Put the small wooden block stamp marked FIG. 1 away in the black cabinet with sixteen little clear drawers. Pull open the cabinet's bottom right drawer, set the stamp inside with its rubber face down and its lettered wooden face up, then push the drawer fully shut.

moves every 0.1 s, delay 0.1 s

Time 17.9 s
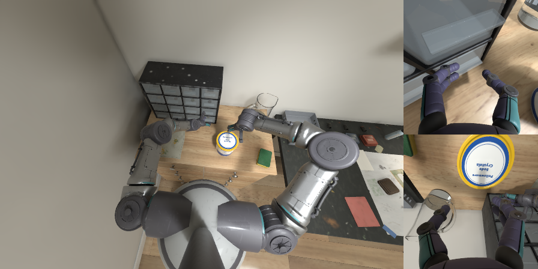C562 R541635332504594534400504499058t500465596i508534597m492535597e578575282 L509671368551564557575500434031t500522596i508479596m492479596e460608311

L499496490t500502500i500498500m500499500
L498492479t500505500i500495500m500495500
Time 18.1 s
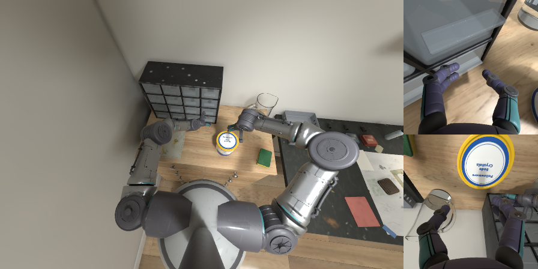C562 R541635332504594534400504499058t500465596i508534597m492535597e578575282 L509671366551564557575500434032t500522596i508479596m492479596e459606311

L496482471498500502500t500508500i500491500m500492500e498462496
L494473467496500504500t500509500i500491500m500491500e503452492
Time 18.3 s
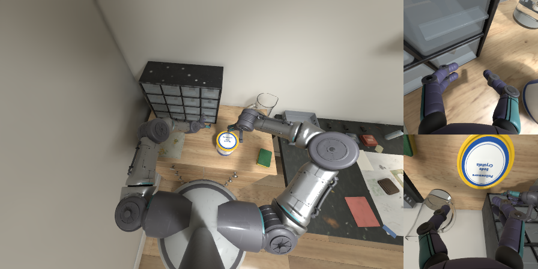C562 R541635332504594534400504499058t500465596i508534597m492535597e578575282 L508667360550565557575500434039t500526596i508476596m492475596e459598310

L492468468495500505500e504450487
L492468471494500505500e504453483
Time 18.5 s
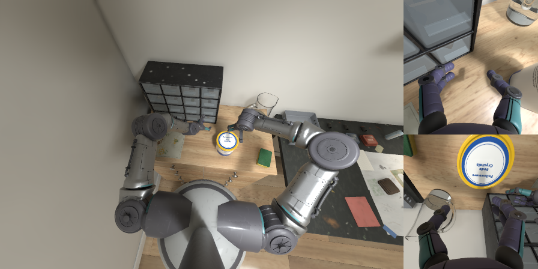C562 R541635332504594534400504499058t500465596i508534597m492535597e577575282 L506660353548569554575500434049t500531596i508470596m492470596e459587308

L494474477495500504500
L496482484496500503500
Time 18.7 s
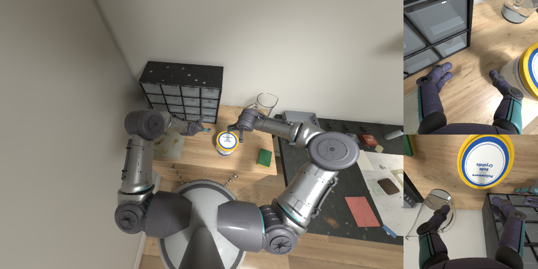C562 R541635332504594534400504499058t500465596i508534597m492535597e578575282 L505654348545573552575500434051t500532596i508469596m492469596e460579304

L498491491
hold
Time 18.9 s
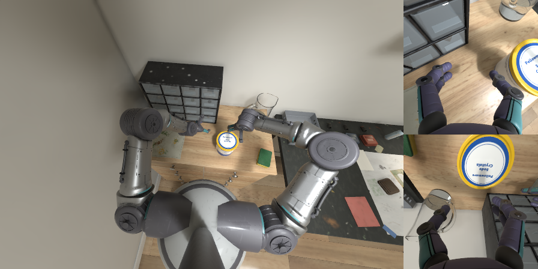C562 R541635332504594534400504499058t500465596i508534597m492535597e578575282 L504652346544574550575500434051t500532596i508469596m492469596e460576302

L500499500
hold
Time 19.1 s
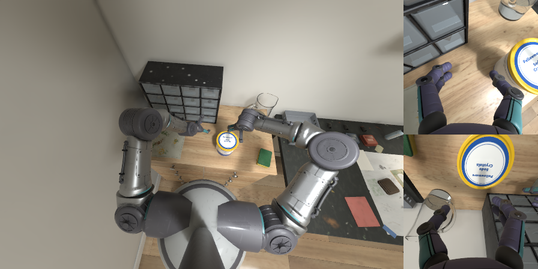C562 R541635332504594534400504499058t500465596i508534597m492535597e578575282 L504652346544574550575500434051t500532596i508469596m492469596e460575302

hold
hold
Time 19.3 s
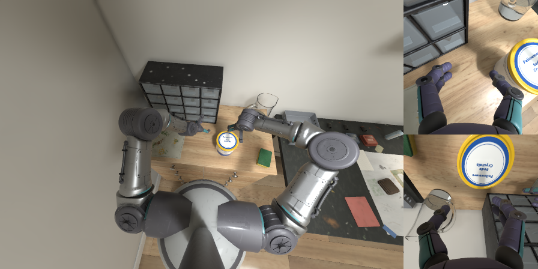C562 R541635332504594534400504499058t500465596i508534597m492535597e578575282 L504652346544574550575500434051t500532596i508469596m492469596e460575302

hold
hold
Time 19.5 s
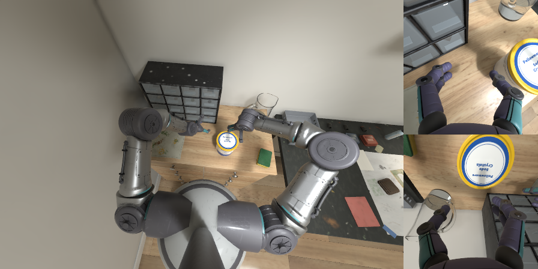C562 R541635332504594534400504499058t500465596i508534597m492535597e578575282 L504652346544574550575500434051t500532596i508469596m492469596e460575302

hold
hold
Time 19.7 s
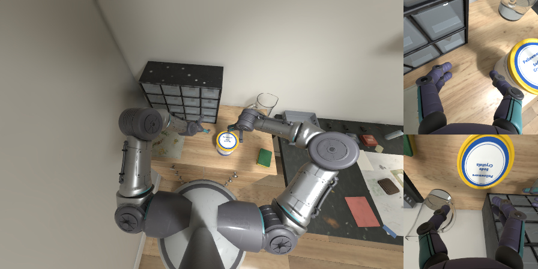C562 R541635332504594534400504499058t500465596i508534597m492535597e578575282 L504652346544574550575500434051t500532596i508469596m492469596e460575302

done
